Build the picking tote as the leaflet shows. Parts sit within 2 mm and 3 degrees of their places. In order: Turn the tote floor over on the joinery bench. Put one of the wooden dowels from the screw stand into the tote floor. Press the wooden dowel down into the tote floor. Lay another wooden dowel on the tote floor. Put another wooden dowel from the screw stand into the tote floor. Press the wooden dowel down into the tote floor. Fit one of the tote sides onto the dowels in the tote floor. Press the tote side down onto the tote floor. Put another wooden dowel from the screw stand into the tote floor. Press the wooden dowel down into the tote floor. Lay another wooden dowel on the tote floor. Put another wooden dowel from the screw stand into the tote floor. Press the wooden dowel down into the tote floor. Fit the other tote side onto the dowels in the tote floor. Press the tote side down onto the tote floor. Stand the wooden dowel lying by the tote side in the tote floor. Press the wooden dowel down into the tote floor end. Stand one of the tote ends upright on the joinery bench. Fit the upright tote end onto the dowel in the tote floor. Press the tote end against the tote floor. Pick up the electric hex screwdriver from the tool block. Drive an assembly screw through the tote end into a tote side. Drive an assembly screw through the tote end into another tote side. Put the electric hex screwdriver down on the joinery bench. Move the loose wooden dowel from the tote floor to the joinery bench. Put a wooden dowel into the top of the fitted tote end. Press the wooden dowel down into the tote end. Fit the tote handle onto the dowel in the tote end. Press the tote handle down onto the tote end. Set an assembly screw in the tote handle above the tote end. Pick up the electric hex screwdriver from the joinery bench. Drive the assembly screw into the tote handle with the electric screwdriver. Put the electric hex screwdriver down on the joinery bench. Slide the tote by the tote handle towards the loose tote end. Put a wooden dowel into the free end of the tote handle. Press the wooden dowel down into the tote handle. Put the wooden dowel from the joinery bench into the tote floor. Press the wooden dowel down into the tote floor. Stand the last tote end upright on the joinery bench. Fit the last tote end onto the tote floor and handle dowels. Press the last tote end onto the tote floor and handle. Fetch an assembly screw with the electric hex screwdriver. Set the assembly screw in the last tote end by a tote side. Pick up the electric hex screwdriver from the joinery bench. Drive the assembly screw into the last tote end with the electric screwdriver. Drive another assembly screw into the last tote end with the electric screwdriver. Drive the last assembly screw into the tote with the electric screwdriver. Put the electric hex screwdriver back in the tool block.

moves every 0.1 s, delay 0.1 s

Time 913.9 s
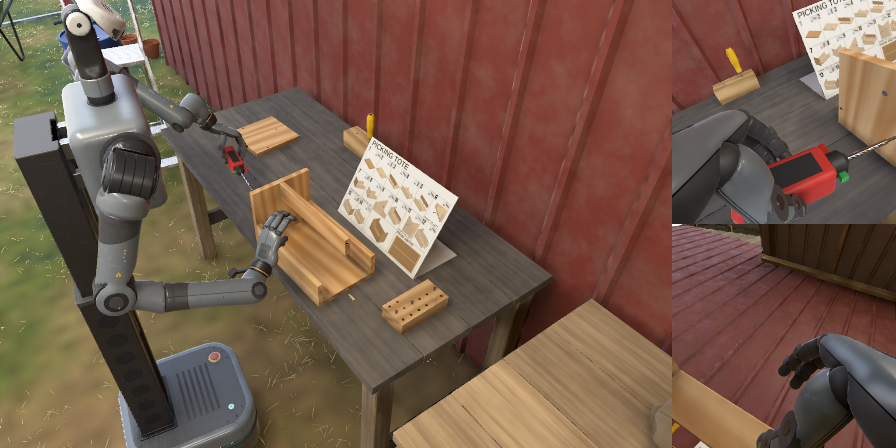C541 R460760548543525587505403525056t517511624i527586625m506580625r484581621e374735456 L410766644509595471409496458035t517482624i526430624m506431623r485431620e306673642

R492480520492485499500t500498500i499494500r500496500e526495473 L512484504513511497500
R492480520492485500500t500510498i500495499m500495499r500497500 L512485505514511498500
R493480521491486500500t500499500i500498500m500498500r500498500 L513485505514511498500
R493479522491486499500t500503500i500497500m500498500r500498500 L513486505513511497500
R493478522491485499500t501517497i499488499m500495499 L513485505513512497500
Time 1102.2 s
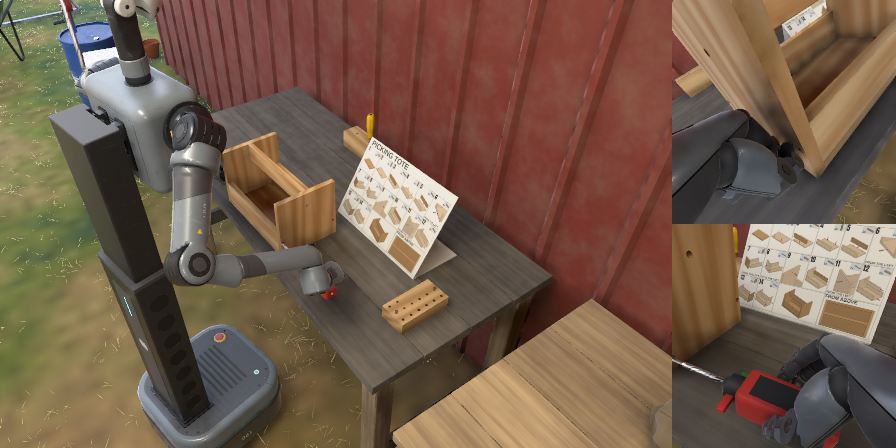C541 R486803531466586538575500566035t517521624i526572625m506572624r485572621e419715460 L394807657505597477402500480000t537437602i525458564m506459565r487462559e305699648

R494498507500500500500
R492496508499501500500 L501501498500500500500t499497500
R490495509498501499500
R490495510 Lt500496499
R489496511499500500500
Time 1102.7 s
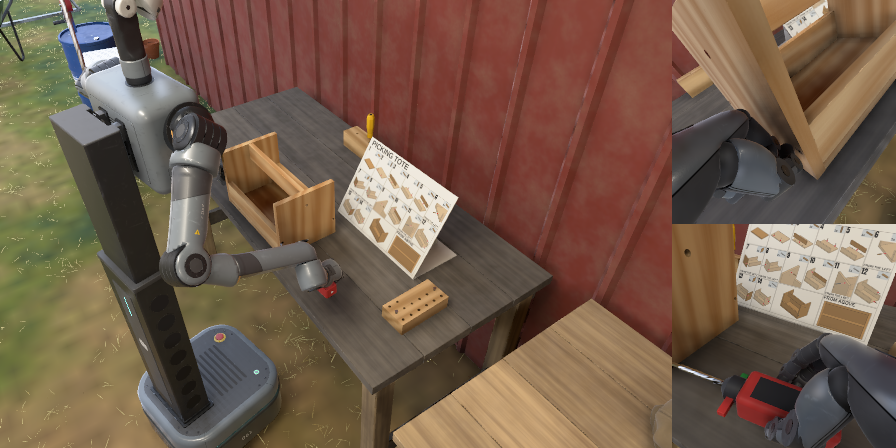C541 R485802532469588536576500565035t514520623i526571624m506572624r485573621e417714459 L394806657505597477402500480000t536437603i525458564m506459565r487462559e305699648

R490497511499500500500
R491498509500500500500 Lt501496498
hold
hold
Rt508553473r501492498
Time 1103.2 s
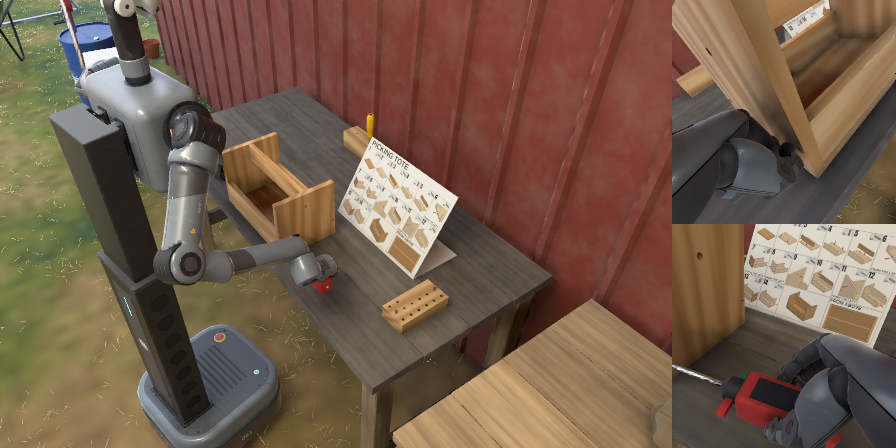C541 R482801535470589535576500565035t515520623i526571624m506572624r485573621e414714460 L394807657505597476402500480000t537436602i525457564m506459565r487462559e305700648

Lt499496497i500499500
hold
hold
R501499500 L501500499
R510499502500501500500
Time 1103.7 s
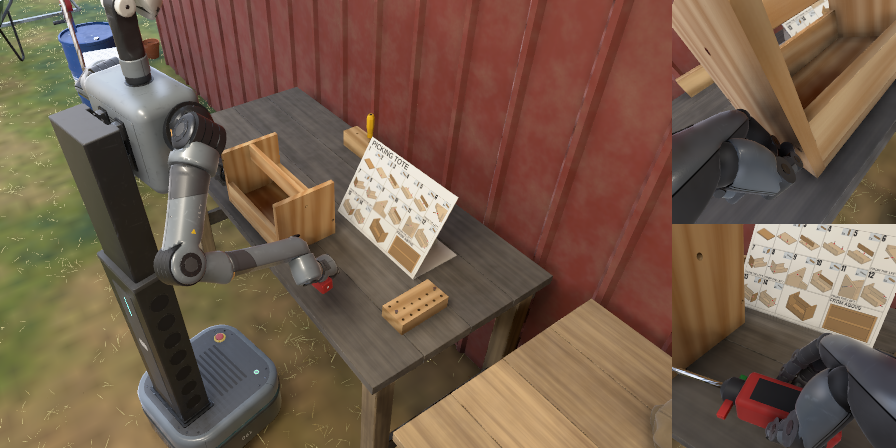C541 R482801535470589535576500565035t513520623i526571624m506572624r485573621e414714460 L394807657505597477402500480000t537436602i525456564m506459565r487462559e305700648

R526499506500503499500
R538499509500505498500
R541499509500505498500
R539500509500505498500
R537500508500505498500
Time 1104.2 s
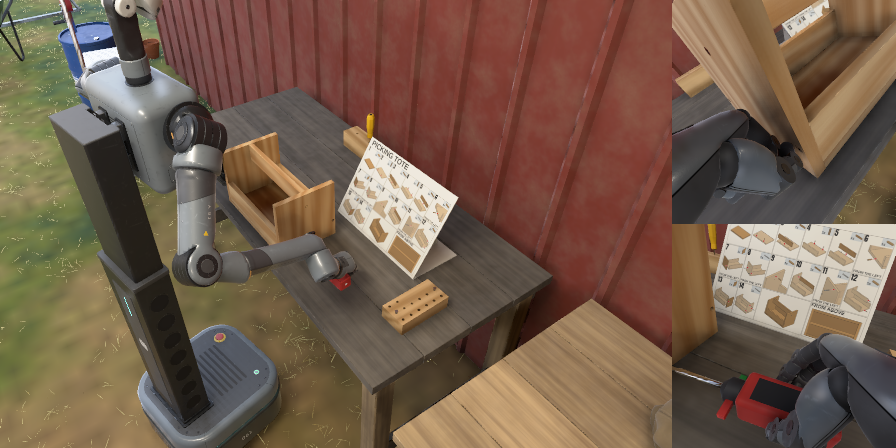C541 R498801539474589537581499559035t513520623i526571624m506572624r485573621e421720464 L394807657505597477402500480000t537436602i525456564m506459565r487462559e305700648

R530504506500504498500 Lt499497497
R519511504
R509516502500501499500
R504516500
R500513499
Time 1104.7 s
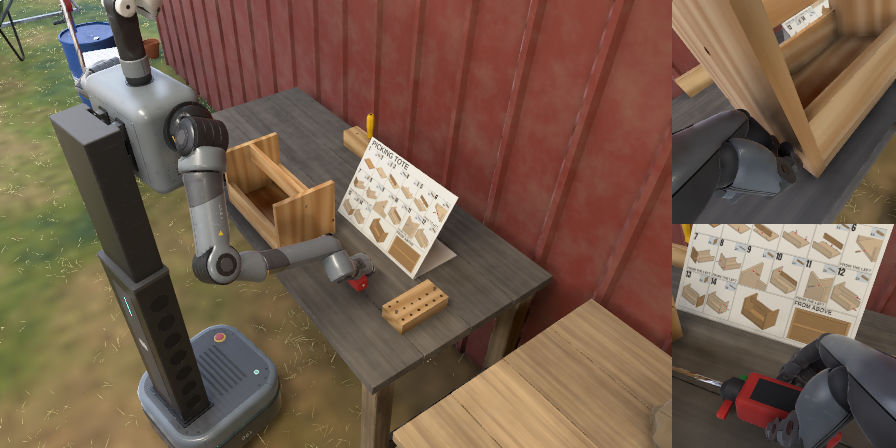C541 R510807542478590538583497555035t513520623i526571624m506572624r485573621e431726471 L394807656505597477402500480000t537436601i525456564m506459565r487462559e305700648

R499510499
R500505500
R500501500
hold
hold
R499500499t503530491i499484495m500491497r500495499 Lt500497498
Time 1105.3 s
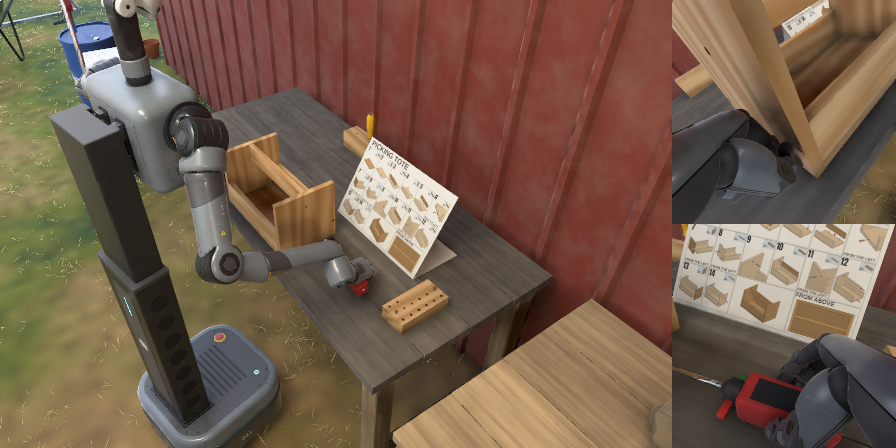C541 R510810542478590538583497555035t513520623i526571624m506572624r485573621e432727472 L394807656505597477402500480000t537436601i525456564m506459565r487462559e305700648

Rt500501500i500499500m500499500r500499500
Rt500499500i500501500m500501500r500501500
Rt500499500i500502500m500502500r500502500
Rt501500500i500502500m500502500r500503500
Rt501499500i500502500m500503500r500503500
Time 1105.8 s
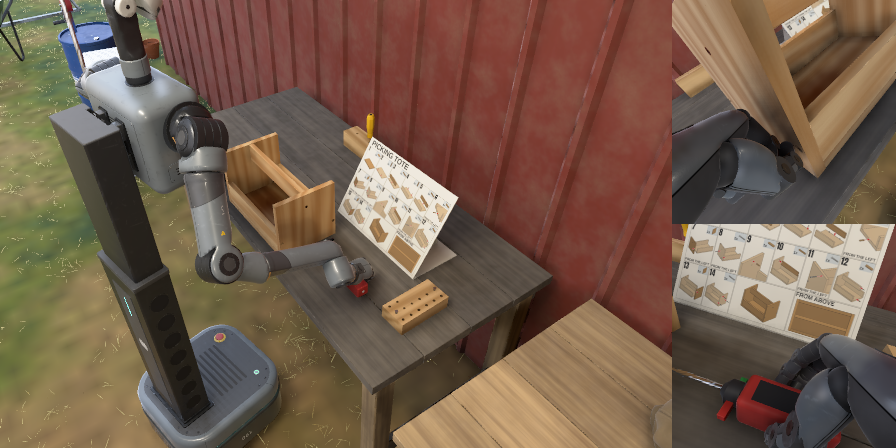C541 R510811542478590538583497555041t513517623i526574625m506574625r485575621e432727472 L394807656505597477402500480000t537435601i525456564m506459565r487462559e305700648

Rt502493499i501508500m500508500r499508500 Lt499497498
Rt502490500i501513500m500513500r499512500
Rt502490500i501512500m500512500r499511500 Li500499500
Rt502495500i501506500m500506500r500505499
Ri500501500m500501500r500500499
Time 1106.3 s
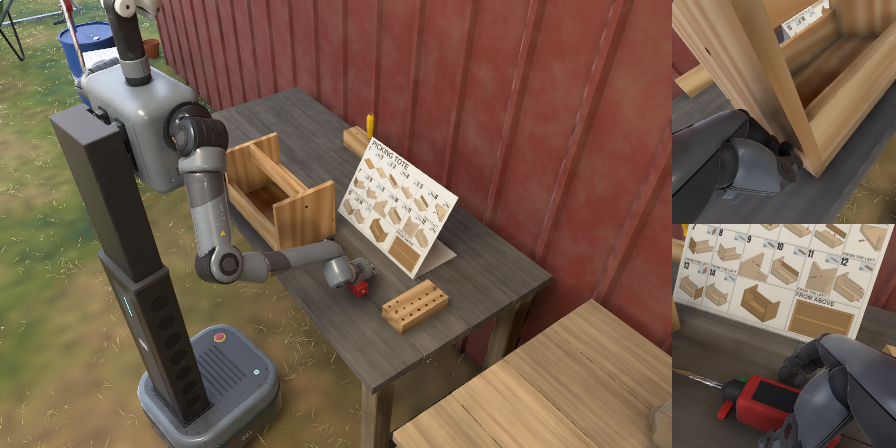C541 R510810542478590538583497555064t515507623i527587625m506588625r484588621e431727472 L394807656505597477402500480000t537435601i525455564m506459565r487462559e305700648

Rt501500500m500499500r500499500
R500494500
R500485500m500499500
R500476500 Lt499498499
R500471500
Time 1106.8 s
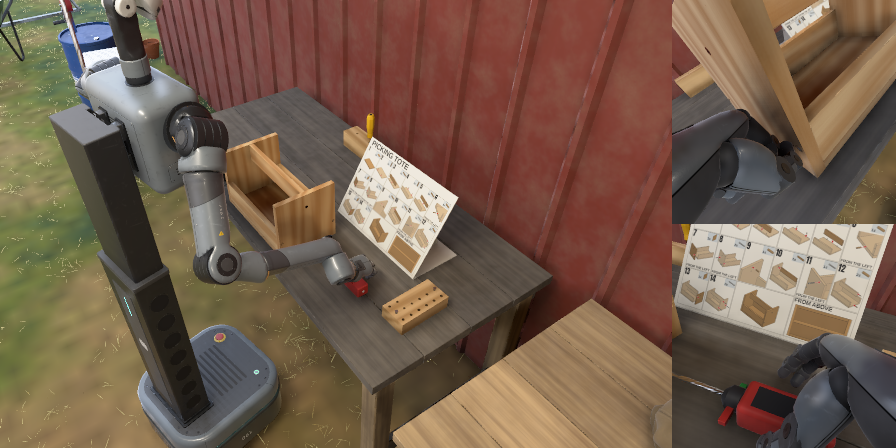C541 R510806542478590538583497555065t517506623i527587625m506587625r484587621e431726471 L394807656505597477402500480000t537435601i525455564m506459565r487462559e305700648

R500469500
R500468501 Lt500501500
R500476501 Lt500502500
R500489500 Lt500502500
hold
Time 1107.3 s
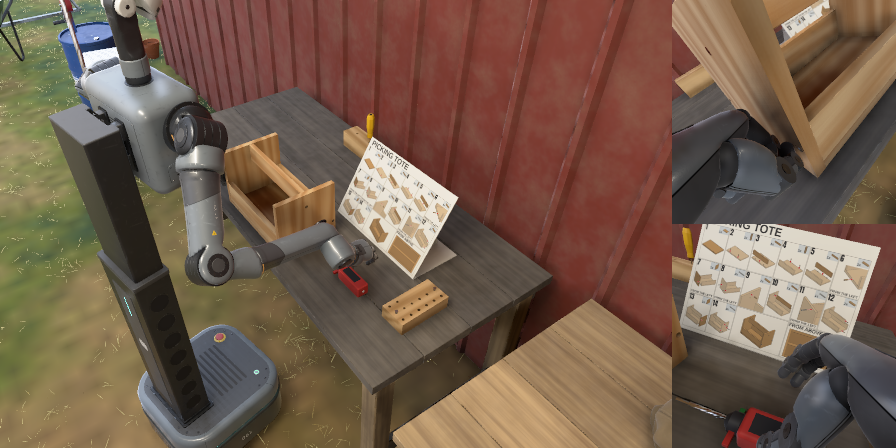C541 R510791542478590538583497555065t517506623i527587625m506587625r484587621e428722466 L394807656505597477402500480000t537436602i525455564m506459565r487462559e305700648

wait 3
Ri500501500m500499500 Lt500499500
Rt500496501i500505501m500488496r501493499 Li500501500
Rt500489500i501512500m500467480r502473490
Rt500484499i501515499m500461463r503456467
Rt500486498i501512498m500472461r502463451 Lt499498500i500502500
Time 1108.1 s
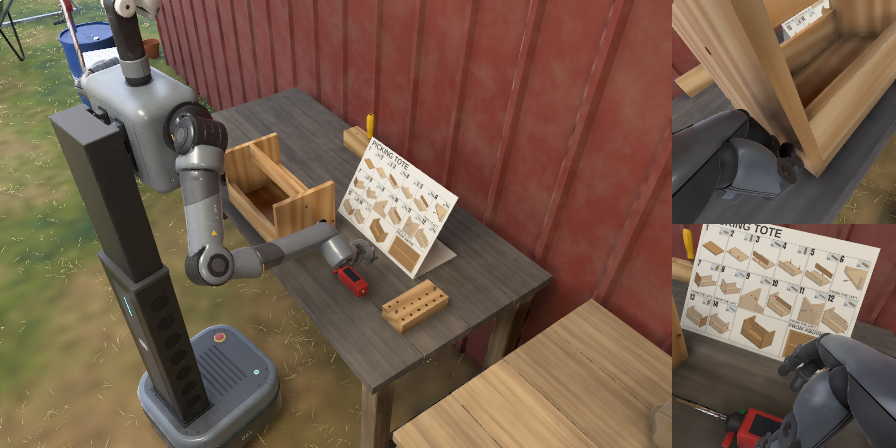C541 R510791542478590538583497555064t517502624i528593626m506571618r485576619e428722466 L394807656505597477402500480000t538437602i525456564m506459565r487462559e305700648

Rm500489475r501482459
Rm500497489
Rm500499494r500500493 Li500501500
Rm500500495
Li500501500
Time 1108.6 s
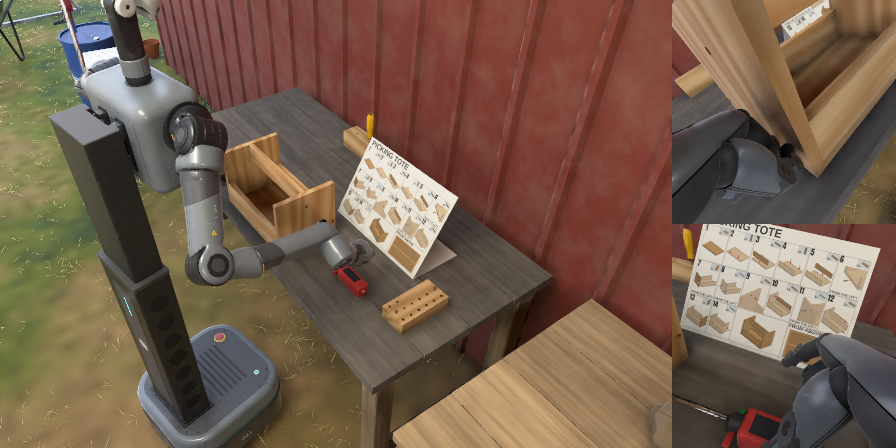C541 R510791542478590538583497555070t516488622i529605624m506543578r487540568e428722466 L394807656505597477402500480000t537437603i525457564m506459565r487462559e305700648

Lt500498498
hold
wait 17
R514482505506499503500t500511502i499490502e514498500
R527465509512498507500t500516501i498484501e528496500
R532459511514497508500t501516497i499486498
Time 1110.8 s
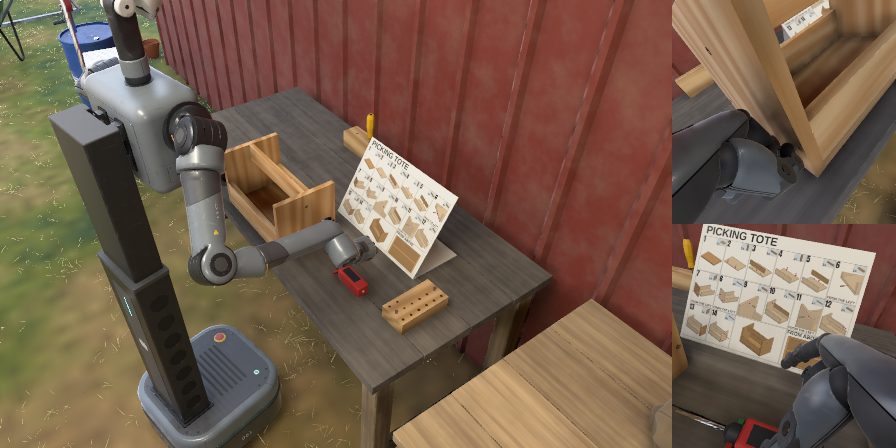C541 R513786543475587544583496556062t516493623i528599625m506544575r487540567e430721466 L394807656505597477402500480000t537437603i525457564m506459565r487462559e305700648

R529462511514497507500t500511492i499489493
R520465510511498506500t500512485i499489486
R509470509507500505500t500511488i499489487
R496475508503502503500t500510492i499490491
R485480508500503502500t500510497i499490497
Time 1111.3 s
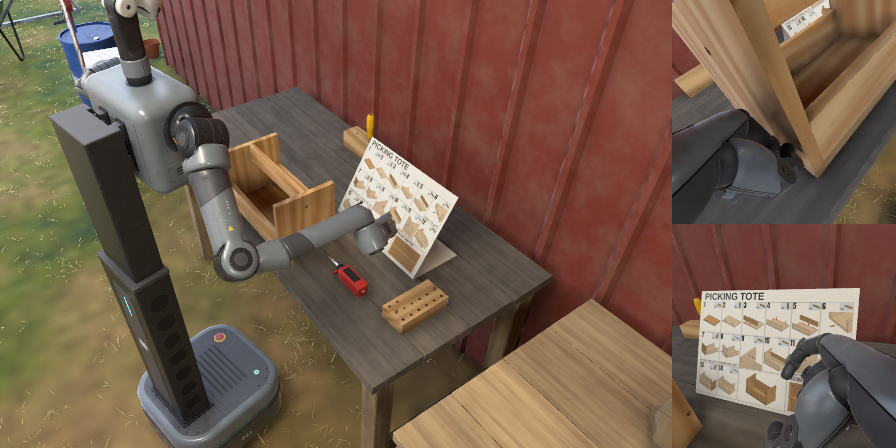C541 R523767550464573558582495557028t517516609i527577610m506544575r487540567e443720468 L394807656505597477402500480000t537437603i525457564m506459565r487462559e305700648

R474485507496505501500t500511499i499489499
R463489507493506499500t501506499i500498499
R452493508490507498500t501511496i499490495m500500498r500501498
R445495508488509498500t500497500i500496500m500500501r500501500
R443496507487509497500t500498501i500497502m500500501r500500501e445505504
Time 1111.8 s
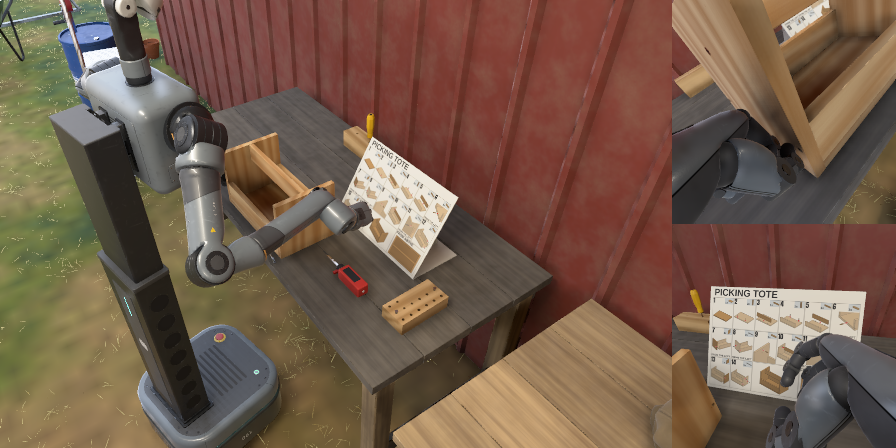C541 R501761553472582551589502546007t518530606i525562606m506544574r487541566e424715460 L394807656505597477402500480000t537437603i525457564m506459565r487462559e305700648

R446498507487508497500t500498502i500500503e444507512
R461500505490506498500t500502501e459504512
R478502503493505498500t500503499i500496498e497484487
R484503502495503499500t501514494i499487493m500500497r500500497e535461462
R483504502496502500500t500502500i500501500m500501500r500500499e551452461
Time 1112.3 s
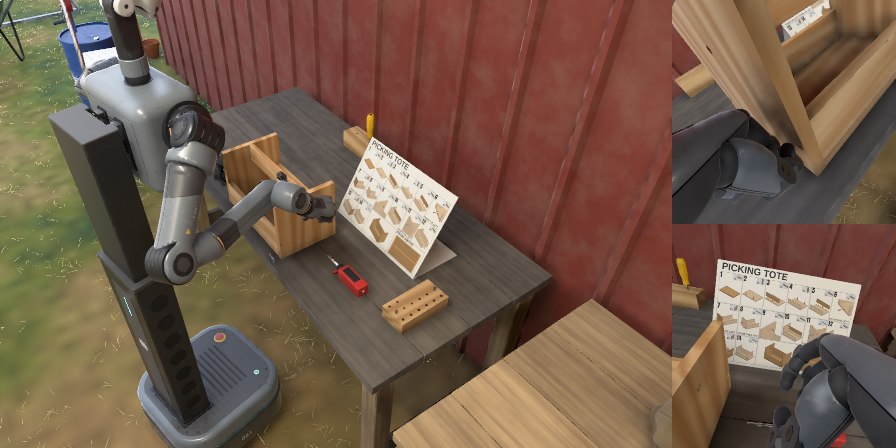C541 R483760555482590539594504535007t518529607i525560608m506544575r487540567e409714461 L394807657505597477402500480000t537437603i525457564m506459565r487462559e305700648

R481505502497503500500m500500501e551456473
R474509504495504499500r500500501e537474488
R465515506493506499500r500500501e509502502
R463521507493507499500e487522510
R465527507493506499500
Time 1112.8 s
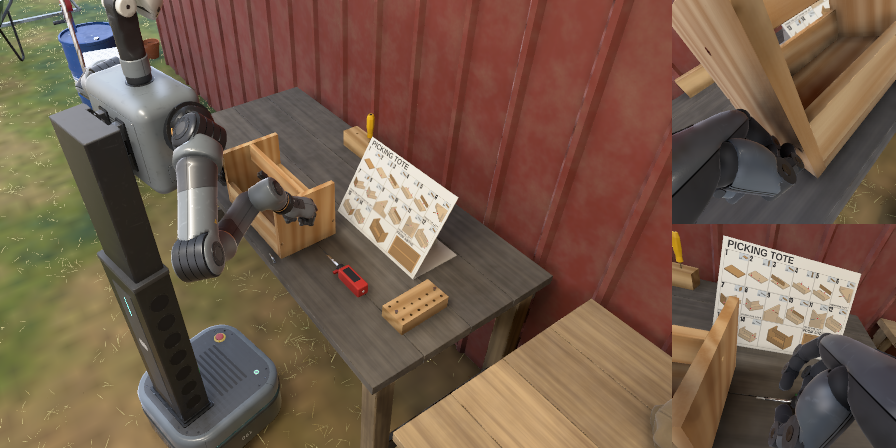C541 R469766557486594531596506527006t518530607i525562608m506544575r487540566e429699450 L394807656505597477402500480000t537437603i525457564m506459565r487462559e305700648

R471533507495505500500
R475539507496504501500
R478544507497504501500
R479547507497504500500e484521520
R479548507498504500500e487520520
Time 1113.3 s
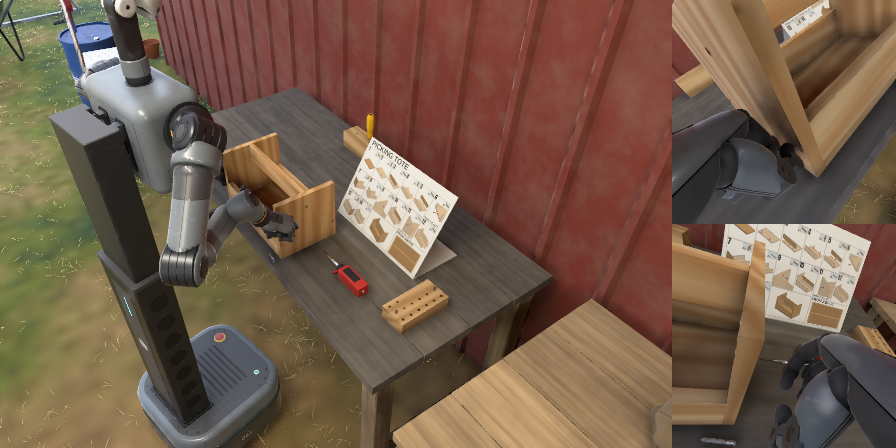C541 R454787560489597523598508517006t518530607i525563609m506544575r487540567e416714459 L394807656505597477402500480000t537437603i525457564m506459565r487462559e305700648

R480549506498504501500e487519521
R486534504498503501500e491513516
R494514502e497505507
hold
hold
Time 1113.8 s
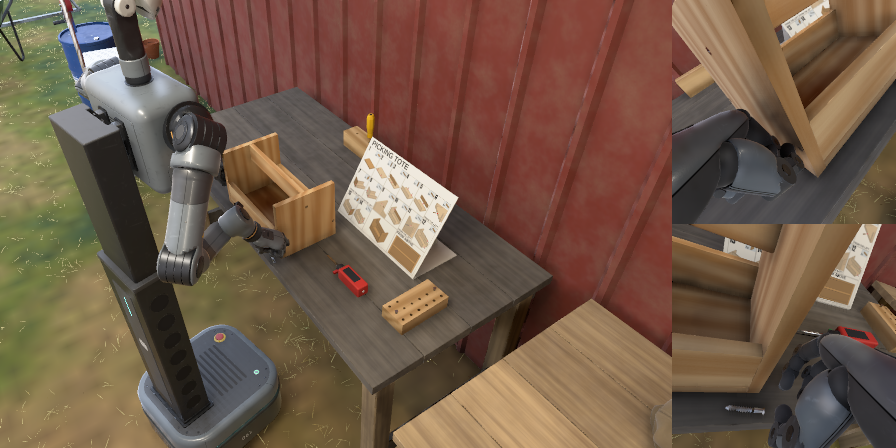C541 R446804563489597521599508512006t518530607i525563609m506544575r487540567e411722468 L394807656505597477402500480000t537437603i525457564m506459565r487462559e305700648

hold
hold
R499508502500501500500
R499516504
R499518506500501500500
R499517506
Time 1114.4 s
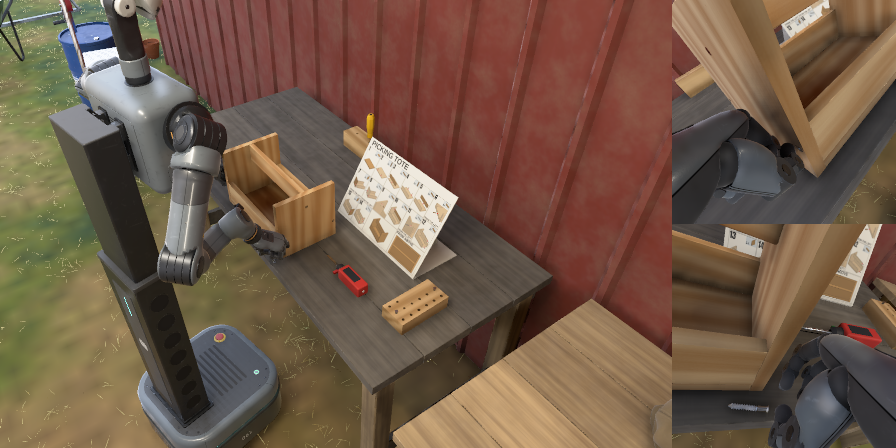C541 R446807563489597521599509511006t518530607i525563609m506544575r487540567e410724470 L394807656505597477402500480000t537437603i525457564m506459565r487462559e305700648

R499516505
R499515503500501500500
R500512503
R500509502
R500508501
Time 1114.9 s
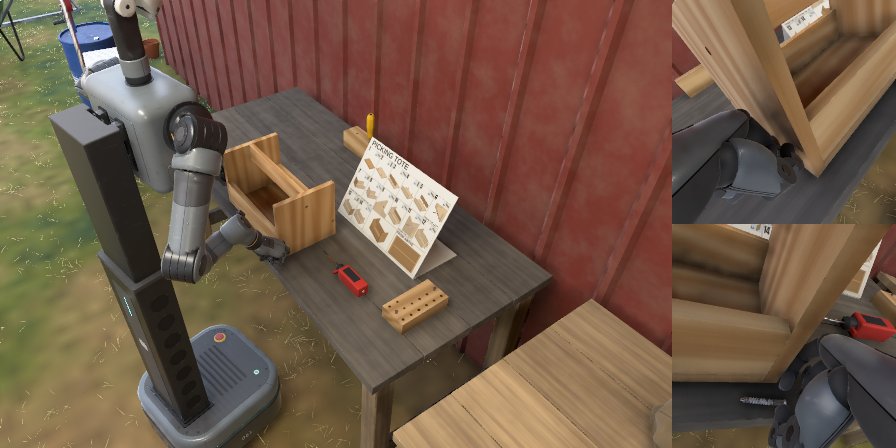C541 R446816566490597521599508510006t518530607i525562609m506544575r487540567e410727475 L394807656505597477402500480000t537437603i525457564m506459565r487462559e305700648

R500508500
R500505501i500500501
hold
hold
Rt500503500i500497500
Rt500505500i500495500
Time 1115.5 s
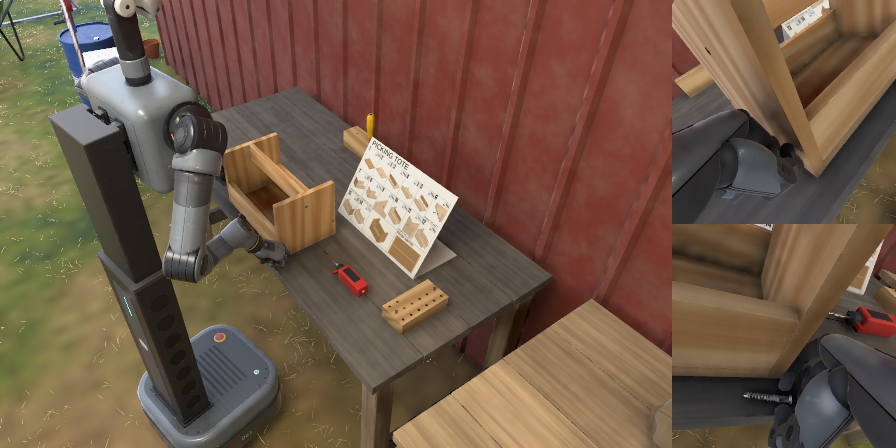C541 R446819566490597521599508509006t517530608i525562609m506544575r487540567e410728476 L394807656505597477402500480000t537437603i525457564m506459565r487462559e305700648

Ri500495500
R500500500t500503500i500494499
Rt500502500i500494499
Rt500502500i500494499
Rt500503500i500495500
